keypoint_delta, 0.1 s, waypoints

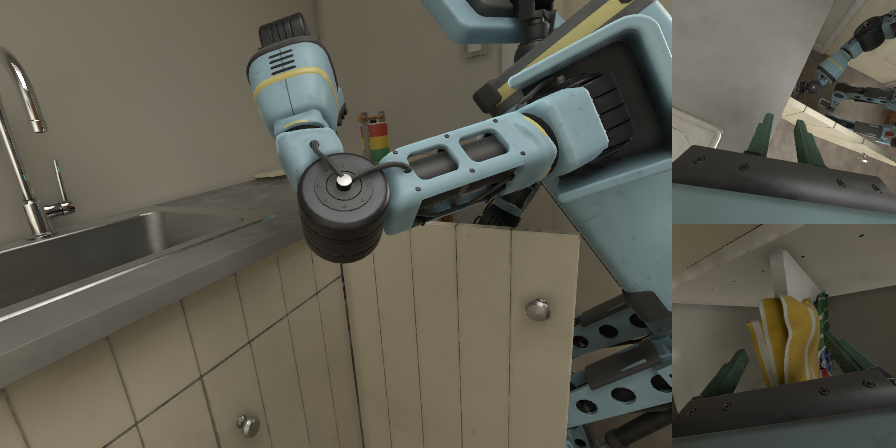R 28 552 879, -87 39 30, -37 -92 13, 105. L -22 53 679, 17 88 44, 93 0 -37, 30. Base. Camera 1064, -3 26 96, 99 12 0

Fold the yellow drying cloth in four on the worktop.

R511512494473461510508484498 L501500500498500500498500500 B500500500
